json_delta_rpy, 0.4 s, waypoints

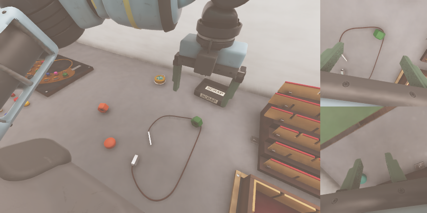R 609 -421 852, 0 1 -100, -96 27 0, 44. L 494 68 937, 0 0 -100, 0 -100 0, 110. Base. Head 28 47. Camera 231 37 1152, 60 32 -73, 47 -88 0

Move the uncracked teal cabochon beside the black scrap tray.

{"right": {"position": {"x": 6.1, "y": 3.8, "z": -0.1}, "rotation": {"roll": 2.9, "pitch": -0.7, "yaw": -0.3}}, "left": {"position": {"x": 0.0, "y": 0.0, "z": -0.2}}, "base": {"forward": -0.3, "left": 0.0, "turn_left": 0.0}, "head": {"pan": -0.7, "tilt": -0.3}}
